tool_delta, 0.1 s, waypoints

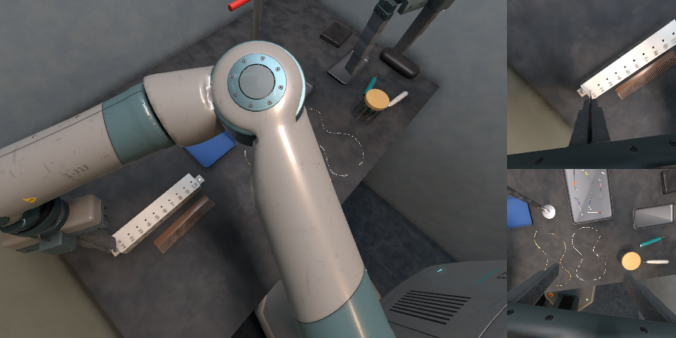R 291 340 405, 0 100 0, 88 0 48, 128. L -261 555 48, 10 99 -13, 95 -6 32, 3. Camera 644, 9 92 38, 100 -9 0

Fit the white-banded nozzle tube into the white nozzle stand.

R500500500500500500500 L505501500502488499497
